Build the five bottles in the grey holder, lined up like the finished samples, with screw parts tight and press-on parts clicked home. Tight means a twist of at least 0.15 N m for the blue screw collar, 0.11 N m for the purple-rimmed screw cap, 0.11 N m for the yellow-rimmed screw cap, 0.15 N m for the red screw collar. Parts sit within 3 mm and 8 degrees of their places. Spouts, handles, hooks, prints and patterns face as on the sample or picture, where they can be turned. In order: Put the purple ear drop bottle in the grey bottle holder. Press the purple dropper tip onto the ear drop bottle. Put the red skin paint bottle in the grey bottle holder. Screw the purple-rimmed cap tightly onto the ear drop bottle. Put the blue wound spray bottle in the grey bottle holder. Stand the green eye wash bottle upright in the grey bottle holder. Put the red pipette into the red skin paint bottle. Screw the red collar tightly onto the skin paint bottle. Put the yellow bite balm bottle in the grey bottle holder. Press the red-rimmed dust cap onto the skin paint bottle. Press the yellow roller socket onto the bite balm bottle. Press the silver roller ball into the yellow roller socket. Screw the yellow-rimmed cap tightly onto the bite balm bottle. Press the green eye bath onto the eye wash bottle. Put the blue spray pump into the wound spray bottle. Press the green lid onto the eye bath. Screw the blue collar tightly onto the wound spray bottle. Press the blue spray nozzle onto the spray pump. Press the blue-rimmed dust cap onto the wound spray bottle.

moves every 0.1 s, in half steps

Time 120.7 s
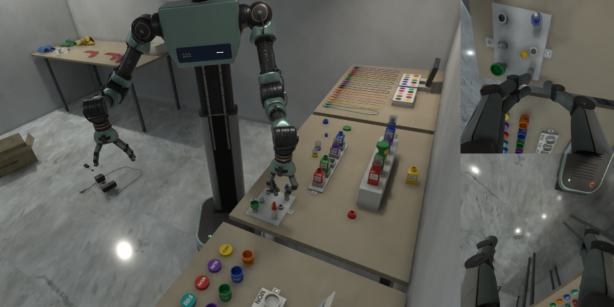C534 R368671510500600500598500519126t500425646i512574647m488574647e359627588 L532693469495600501592505461019t500519645i512482647m488482647e534632549

L475514503500480508500
L479512501501486507500
L482510501501490504500
L486506500500492503500
hold
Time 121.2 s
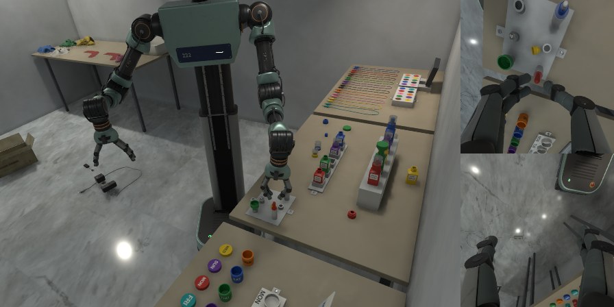C534 R368671510500600500598500519126t500425646i512574647m488574647e359627588 L527696469491600500595509472019t500519645i512482647m488482647e531632548

hold
hold
hold
L500504503
L500512503
L499520501499502501500
